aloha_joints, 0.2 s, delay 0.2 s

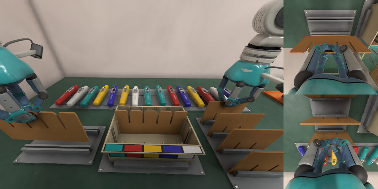R joints 73 65 -84 113 83 -72 20, 413 -269 98, 0 0 -100, 72 69 0, 1, tips 0 -7 123, 7 0 122, 0 8 123, -8 0 122. L joints 112 61 -125 136 -93 48 42, 315 231 143, 0 0 -100, 69 -72 0, 1, tips 0 7 123, 7 0 123, 0 -8 123, -8 0 123. Torso joints 436. Base. Head 0 34. Camera 166 0 293, 83 0 -56, 0 -100 0
[1.962, 1.066, -2.187, 2.369, -1.630, 0.838, 0.730, 0.01, 0.000, 0.007, 0.123, 0.007, 0.000, 0.123, 0.000, -0.008, 0.123, -0.008, 0.000, 0.123, 1.268, 1.139, -1.471, 1.972, 1.444, -1.250, 0.351, 0.01, 0.000, -0.007, 0.123, 0.007, 0.000, 0.122, 0.000, 0.008, 0.123, -0.008, 0.000, 0.122, 0.436, 0.000, 0.000, 0.000, 0.001, 0.590]

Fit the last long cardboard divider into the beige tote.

[2.077, 0.836, -1.998, 2.266, -1.357, 0.891, 0.800, 0.00, 0.000, -0.010, 0.111, -0.016, 0.000, 0.106, 0.000, 0.017, 0.106, 0.015, 0.000, 0.106, 1.266, 1.138, -1.473, 1.972, 1.440, -1.248, 0.352, 0.00, 0.000, 0.010, 0.111, -0.014, -0.004, 0.107, 0.000, -0.013, 0.109, 0.013, -0.004, 0.108, 0.437, 0.000, 0.000, 0.000, 0.001, 0.590]
